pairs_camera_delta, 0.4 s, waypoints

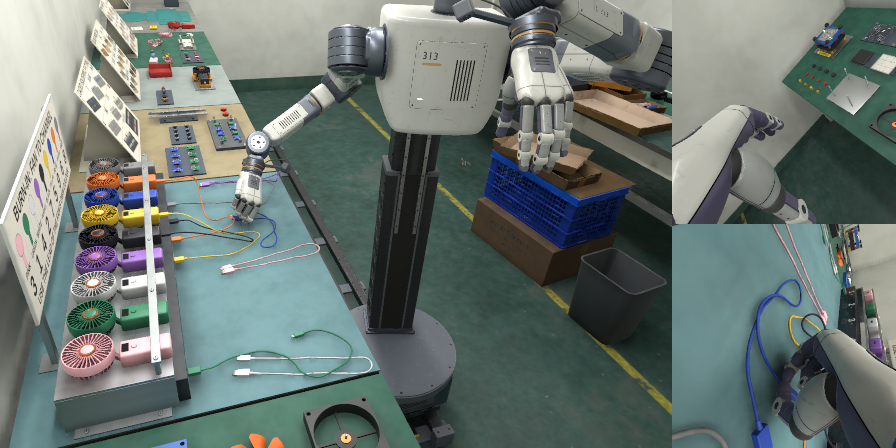R -273 -8 1458, -48 81 34, 32 52 -79, 0, tips 18 41 106, 19 54 108, 7 44 65, -10 43 57, -22 41 52. L 263 -115 747, -5 84 54, -4 -54 84, 96, tips 15 12 123, 21 -106 124, 4 -106 125, -13 -107 122, -28 -104 102. Base. Camera 791, 5 -84 -54

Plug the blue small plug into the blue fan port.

R: position x=+1 y=+2 z=+1 rotation rx=+0.0 ry=+0.1 rz=-0.3 grip=+16 thumb thumb_x=+0 thumb_y=-16 thumb_z=+2 index index_x=-2 index_y=+15 index_z=+0 middle middle_x=+0 middle_y=+0 middle_z=+9 ring ring_x=+0 ring_y=-1 ring_z=+6 little little_x=+1 little_y=-2 little_z=+8 | L: position x=+0 y=+1 z=+0 | base forward=+0 left=+0 turn_left=+0.0
